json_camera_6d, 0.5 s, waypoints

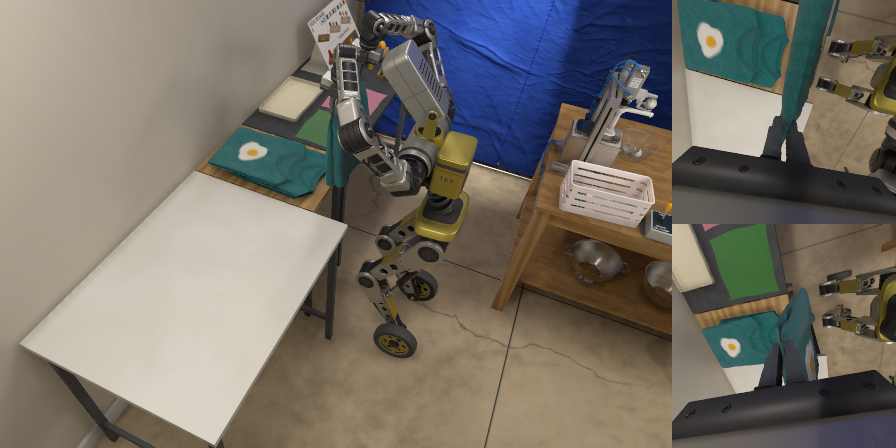R 91 -541 1818, -17 63 76, 90 41 -14, 6. L -6 -380 1662, -17 63 75, 90 41 -14, 7. Base. Camera 1385, 4 -68 -73
{"right": {"position": [0.091, -0.541, 1.818], "rotation": [0.399, -0.658, 0.639, 0.901, 0.409, -0.142], "gripper": 0.006}, "left": {"position": [-0.006, -0.380, 1.662], "rotation": [0.401, -0.654, 0.641, 0.900, 0.411, -0.143], "gripper": 0.007}, "base": [0.000, 0.000, 0.000]}

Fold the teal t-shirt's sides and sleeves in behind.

{"right": {"position": [0.091, -0.541, 1.818], "rotation": [0.399, -0.658, 0.639, 0.902, 0.408, -0.143], "gripper": 0.006}, "left": {"position": [-0.006, -0.380, 1.662], "rotation": [0.401, -0.655, 0.641, 0.901, 0.410, -0.145], "gripper": 0.007}, "base": [-0.007, 0.000, 0.097]}
